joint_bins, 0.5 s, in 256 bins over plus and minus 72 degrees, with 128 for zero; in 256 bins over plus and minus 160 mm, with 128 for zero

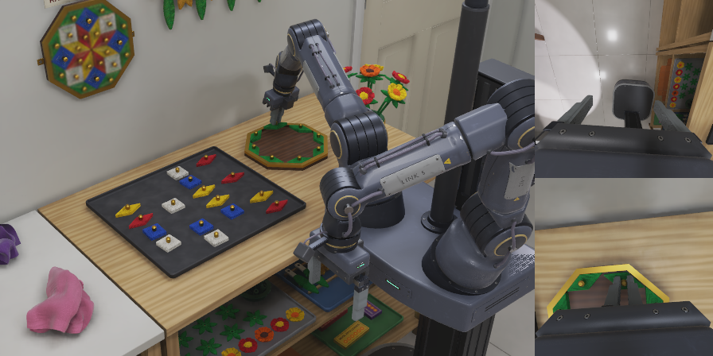R joints 109 50 -4 58 25 43 -41, -135 -789 48, 3 -25 -97, -100 -9 -1, 11. L joints -16 20 3 102 -22 66 29, 422 140 280, 0 0 -100, 0 -100 0, 110. Torso joints 532. Base. Camera 1109 868 1189, -49 -67 -55, -81 59 0

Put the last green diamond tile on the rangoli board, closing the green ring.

128 131 128 126 128 128 128 17 128 128 128 128 128 128 128 255 128 128 128 128
